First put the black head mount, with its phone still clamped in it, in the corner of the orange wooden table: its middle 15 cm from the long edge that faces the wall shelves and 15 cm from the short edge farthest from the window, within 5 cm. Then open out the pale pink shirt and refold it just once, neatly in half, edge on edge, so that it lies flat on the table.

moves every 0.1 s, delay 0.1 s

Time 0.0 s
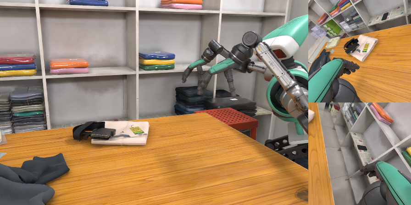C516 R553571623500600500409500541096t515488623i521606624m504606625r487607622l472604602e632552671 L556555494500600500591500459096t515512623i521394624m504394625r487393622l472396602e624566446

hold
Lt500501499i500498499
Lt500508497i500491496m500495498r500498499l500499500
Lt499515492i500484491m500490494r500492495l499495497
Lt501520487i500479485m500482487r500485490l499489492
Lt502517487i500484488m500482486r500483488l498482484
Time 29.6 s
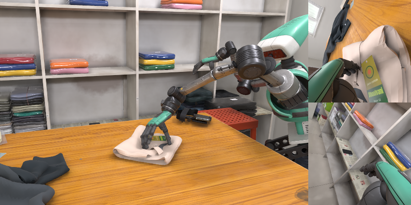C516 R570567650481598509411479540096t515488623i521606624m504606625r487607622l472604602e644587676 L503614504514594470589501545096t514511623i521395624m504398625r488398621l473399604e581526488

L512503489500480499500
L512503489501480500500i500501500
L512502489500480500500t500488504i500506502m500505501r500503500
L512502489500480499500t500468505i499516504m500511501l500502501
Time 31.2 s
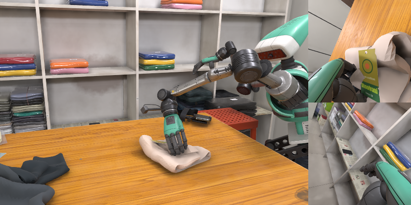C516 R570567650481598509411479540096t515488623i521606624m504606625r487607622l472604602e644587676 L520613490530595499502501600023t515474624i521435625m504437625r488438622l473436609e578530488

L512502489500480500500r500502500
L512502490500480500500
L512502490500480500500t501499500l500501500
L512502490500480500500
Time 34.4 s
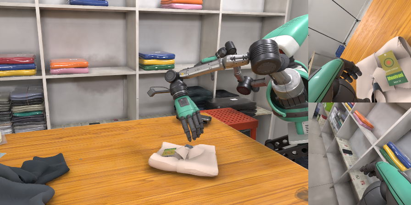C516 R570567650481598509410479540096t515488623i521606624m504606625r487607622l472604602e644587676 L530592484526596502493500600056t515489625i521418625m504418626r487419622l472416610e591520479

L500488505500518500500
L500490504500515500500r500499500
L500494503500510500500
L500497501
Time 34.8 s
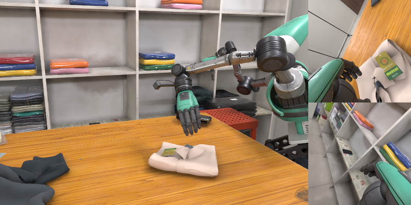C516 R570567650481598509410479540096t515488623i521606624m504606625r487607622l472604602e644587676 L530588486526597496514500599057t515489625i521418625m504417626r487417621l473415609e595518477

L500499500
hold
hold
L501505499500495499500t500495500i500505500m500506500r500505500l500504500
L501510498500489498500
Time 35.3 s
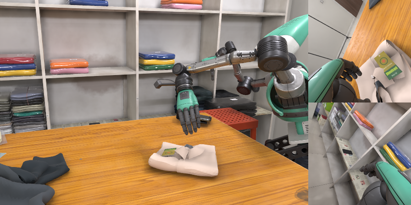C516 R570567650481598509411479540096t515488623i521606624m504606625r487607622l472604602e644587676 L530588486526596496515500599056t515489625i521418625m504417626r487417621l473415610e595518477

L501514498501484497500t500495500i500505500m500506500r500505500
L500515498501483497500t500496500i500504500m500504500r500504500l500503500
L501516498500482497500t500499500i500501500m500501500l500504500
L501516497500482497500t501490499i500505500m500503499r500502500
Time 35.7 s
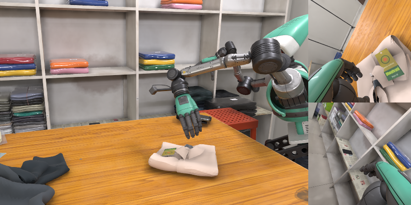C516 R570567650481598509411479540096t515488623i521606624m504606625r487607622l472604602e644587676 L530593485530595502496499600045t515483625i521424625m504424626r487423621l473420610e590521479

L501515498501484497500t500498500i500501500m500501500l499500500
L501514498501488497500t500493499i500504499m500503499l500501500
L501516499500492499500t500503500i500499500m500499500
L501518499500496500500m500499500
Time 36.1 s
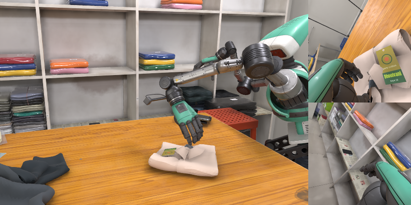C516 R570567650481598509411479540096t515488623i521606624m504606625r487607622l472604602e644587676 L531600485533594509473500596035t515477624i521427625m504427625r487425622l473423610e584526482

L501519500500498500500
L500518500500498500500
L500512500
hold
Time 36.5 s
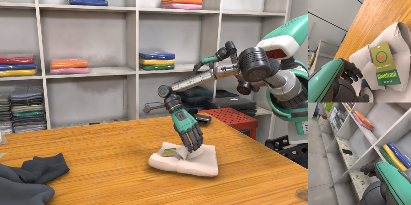C516 R570567650481598509411479540096t515488623i521606624m504606625r487607622l472604602e644587676 L531606485533594510469500595040t515480624i521426625m504426625r487425622l473423609e583528482

hold
hold
hold
hold
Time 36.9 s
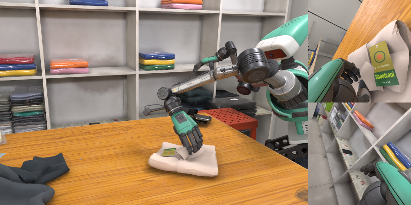C516 R570567650481598509410479540096t515488623i521606624m504606625r487607622l472604602e644587676 L531608485532594511469500595040t515481624i521426625m504426625r487425622l473423609e582529482

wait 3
L500498500t500496500i500504500m500504500r500504500l500502500
L500497500t500495500i500505500m500505500r500505500l500504500
Li500505500m500505500r500505500
L500497499t500496500i500505500m500505500r500505500l500504500
L500491497500503500500i500505500m500505500r500505500l500504500
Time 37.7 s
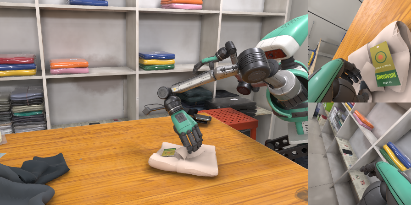C516 R570567650481598509410479540096t515488623i521606624m504606625r487607622l472604602e644587676 L531607485532594511469500595030t515476624i521431625m504431625r487430621l473427609e583528482

L499483494500507500500t500497500i500505500m500505500r500505500l500504500
L499478492500509500500t499497500i500505500m500505500r500505500l500505500
L499477492500508500500t499496500i500505500m500505500r500505500l500505500
L499478492500508500500t500496500i500505500m500505500r500505500l500505500
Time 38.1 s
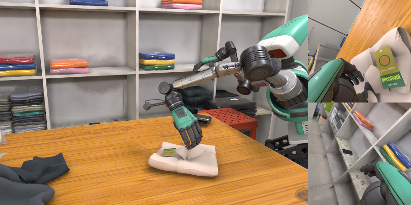C516 R570567650481598509411479540096t515488623i521606624m504606625r487607622l472604602e644587676 L530600482533594508478500597020t515472624i521437626m504437625r487436622l473433610e586525480

L499481493500507500500t500496500i500505500m500505500r500505500l500506500
L500488496500505500500t500496500i500506500m500505500r500505500l499506500
Lt500496500i500506500m500505500r500505500l500506500e502495503
L500499500t500496500i500506500m500505500r500505500l500506500
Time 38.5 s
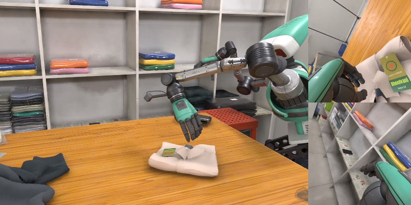C516 R570567650481598509410479540096t515488623i521606624m504606625r487607622l472604602e644587676 L530594480534594505486500599011t515468624i521443626m504443625r487442622l473439610e588523479

Lt500496500i500505500m500505500r500505500l500506500
L500499500t500501500i500496500m500494500r500495500l500497500
L501501501500497500500t500507500i500487500m500487500r500491499l499489500
L502502503500495500500t500513500i500486499m500487499r500486500l500483500
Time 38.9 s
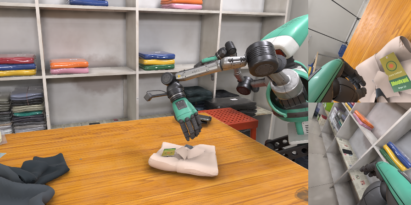C516 R570567650481598509411479540096t515488623i521606624m504606625r487607622l472604602e644587676 L530594480534594505486500599005t515465624i521446626m504444625r487444622l473443610e588523480

L501503505500494500500t500514500i500482500m500485500r500484500l500488500
L501503505500494500500l501490499
L501504504500494500500r500493500l500494499
L501504504500494500500
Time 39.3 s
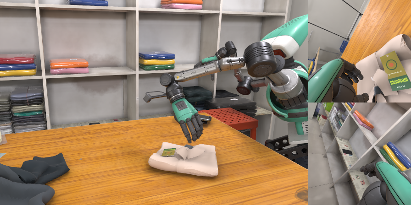C516 R570567650481598509410479540096t515488623i521606624m504606625r487607622l472604602e644587676 L530595482533594508477500597038t515479624i521427626m504427625r487427621l473426609e587523482

L501507504500495500500
L501509504500497500500
L501512503500498500500
L501513502
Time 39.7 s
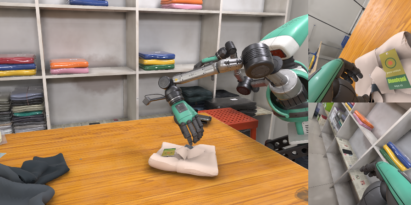C516 R570567650481598509411479540096t515488623i521606624m504606625r487607622l472604602e644587676 L530598483533594509472500596040t515481624i521426626m504426625r487426621l472424609e585525482

L501514502500499500500
L501515502500499500500
L500515502500498500500
L500514501
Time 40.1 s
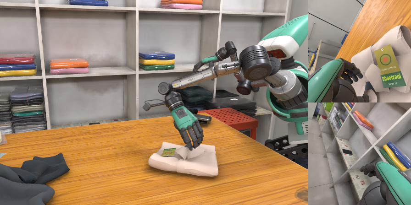C516 R570567650481598509411479540096t515488623i521606624m504606625r487607622l472604602e644587676 L531604484533594510470500595040t515481624i521426626m504426625r487426621l472424609e584527483

L500508501
hold
hold
hold
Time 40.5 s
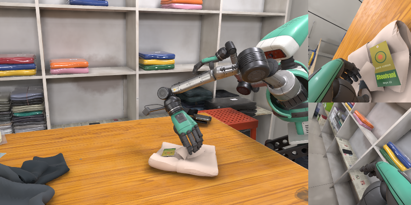C516 R570567650481598509411479540096t515488623i521606624m504606625r487607622l472604602e644587676 L531607485533594510469500595040t515481624i521426626m504426625r487426621l472424609e582528483

hold
Lt500497500i500505500m500503500r500503500l500504500
Lt500494500i500507500m500505500r500505500l500506500
Li500507500m500505500r500505500l500506500
Lt500496500i500507500m500505500r500505500l500505500
Lt500496500i500507499m500505500r500505500l500505500
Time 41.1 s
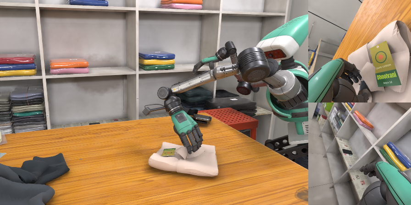C516 R570567650481598509411479540096t515488623i521606624m504606625r487607622l472604602e644587676 L531607485533594510469500595029t515475624i521433626m504431625r487431621l472430609e582528483

Lt500496500i500507499m500505500r500505500l500505500
Lt500496500i500506500m500506500r500505500l500505500
Lt500496500i500505500m500506500r500505500l500505500
Lt500496500i500505500m500506500r500505500l500504500
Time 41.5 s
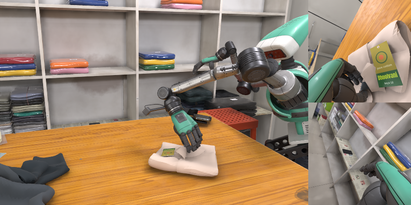C516 R570567650481598509410479540096t515488623i521606624m504606625r487607622l472604602e644587676 L531607485533594510469500595017t515471624i521441626m504438626r487437622l473436609e582528483

Lt500496500i500506500m500506500r500505500l500504500
Lt500495500i500506500m500506500r500505500l500504500
Lt500495500i500507500m500506500r500505500l500504500
Lt500495500i500507499m500506500r500505500l500504500
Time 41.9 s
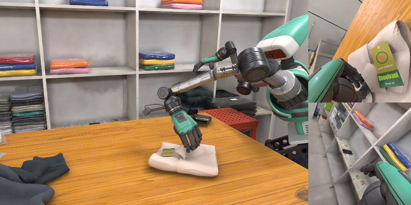C516 R570567650481598509410479540096t515488623i521606624m504606625r487607622l472604602e644587676 L531607485533594510469500595006t515467625i521446626m504445626r487443622l473441609e582528483

Lt500494500i500507498m500506500r500505500l500504500
Lt500493499m500506499r500505500l500504500
Lt500495499i500503499m501502499r500506500l500505500
Lt501479492i499512495m501507496l500506500
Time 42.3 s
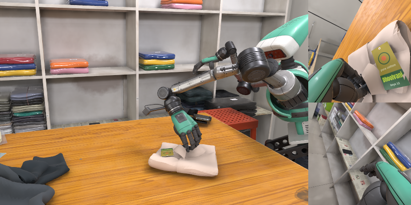C516 R570567650481598509410479540096t515488623i521606624m504606625r487607622l472604602e644587676 L531607485533594510469500595001t515466626i521449626m503450626r487449622l472446609e582528483

Lt504464483i498521491m501511494
Lt506453473i496526486m501515492
Lm503514492
L500499499i497526486
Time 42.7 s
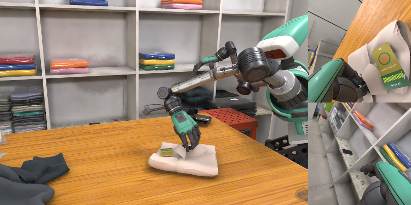C516 R570567650481598509410479540096t515488623i521606624m504606625r487607622l472604602e644587676 L531607485533594510469500595000t515465625i521450625m502452626r487453622l472451609e582528483

L500491497500503500500
L499482494500506500500
L499476492500508500500
L499476492500509500500
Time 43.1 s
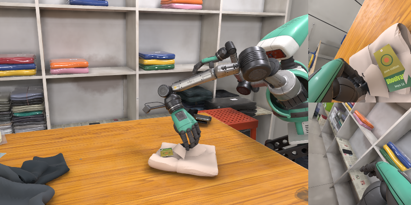C516 R570567650481598509410479540096t515488623i521606624m504606625r487607622l472604602e644587676 L530603483533594509474500597000t516464625i522448626m504451626r487453622l473451609e585526482

L499477493500509500500
L499479493500507500500
L500487495500504500500
L500495498
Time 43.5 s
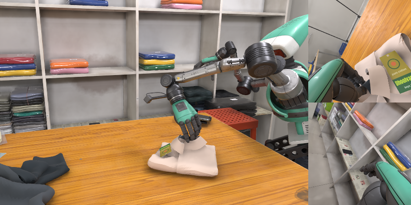C516 R570567650481598509410479540096t515488623i521606624m504606625r487607622l472604602e644587676 L530594480534594505485500599000t516464625i521449626m504451626r487453622l473451609e588523480

hold
hold
hold
hold
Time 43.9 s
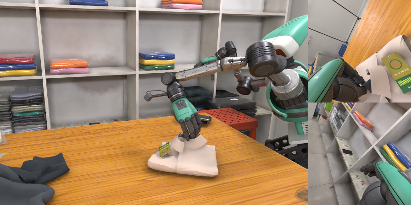C516 R570567650481598509410479540096t515488623i521606624m504606625r487607622l472604602e644587676 L530594480534594505485500599000t516464625i521449626m504451626r487453622l473451609e588523480

L495491487501503502500
L490483474501507504500
L487477465502509505500
L488478463502509505500
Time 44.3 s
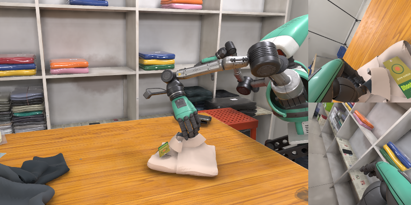C516 R570567650481598509410479540096t515488623i521606624m504606625r487607622l472604602e644587676 L527591475532595505490499599000t516464625i521449626m504451626r487453622l473451609e590523478

L487481461502508506500
L488486459503508507500
L490493456504507508500
L492499455506506508500e512510482
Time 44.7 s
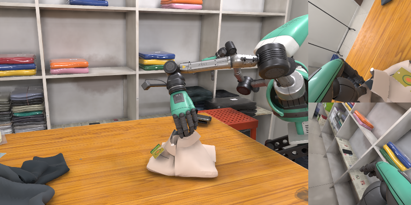C516 R570567650481598509410479540096t515488623i521606624m504606625r487607622l472604602e644587676 L521583457523597506503493600000t515463625i521449626m504451626r487453622l473451609e596525470

L493505455506505508500
L494509456506504508500
L495514458507503509500
L496518461508502509500
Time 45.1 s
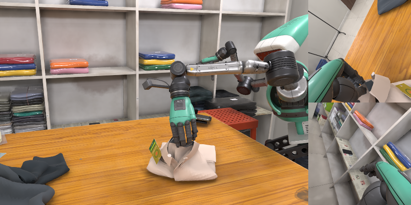C516 R570567650481598509410479540096t515488623i521606624m504606625r487607622l472604602e644587676 L517585440514598514511484598000t515463625i521449626m504451626r487453622l473451609e600532463

L497522465508501509500
L497525468508500510500
L497526470508499510500
L497527472508499510500
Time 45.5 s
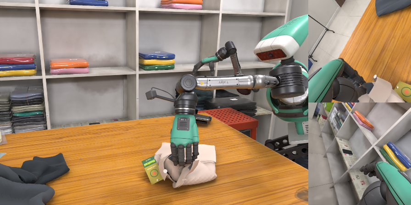C516 R570567650481598509410479540096t515488623i521606624m504606625r487607622l472604602e644587676 L515593428503597525515475596000t515463625i521449626m504451626r487453622l473451609e602539458

L498526474507499509500
L498522478506500508500
L499513487
L499504495501500502500
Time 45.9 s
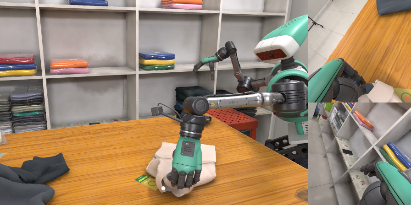C516 R570567650481598509410479540096t515488623i521606624m504606625r487607622l472604602e644587676 L513604417490593536518466592000t515463625i521449626m504450626r487453622l473451609e602551454

hold
L500499500
hold
hold
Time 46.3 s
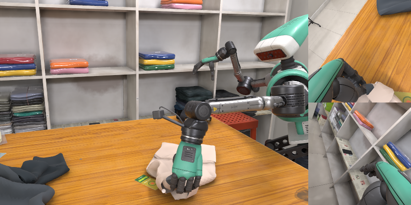C516 R570567650481598509411479540096t515488623i521606624m504606625r487607622l472604602e644587676 L513604416489593536518466592000t515463625i521449626m504450626r487453622l473451609e602551454

hold
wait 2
L499504494e495501503
L498509488499500500500
L498513484498500500500
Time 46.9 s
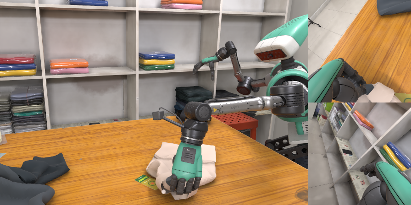C516 R570567650481598509411479540096t515488623i521606624m504606625r487607622l472604602e644587676 L512606414489593536518467592000t515463625i521449626m504450626r487453622l473451609e600551455

L497512483
L498511483498500500500
L497510486
L498507491
